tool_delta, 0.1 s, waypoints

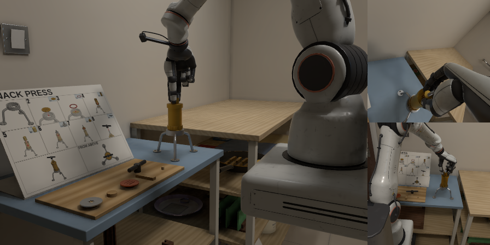R -36 106 1172, -1 100 0, 5 0 100, 19, tips 21 46 176, 34 84 178, 9 88 178, -14 61 79, -31 59 72. Base. Camera 324, 0 17 99, 100 0 0

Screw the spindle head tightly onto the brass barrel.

R500500497500499510486t503525492i497488496m499487495r500500500l501500501 B500500500
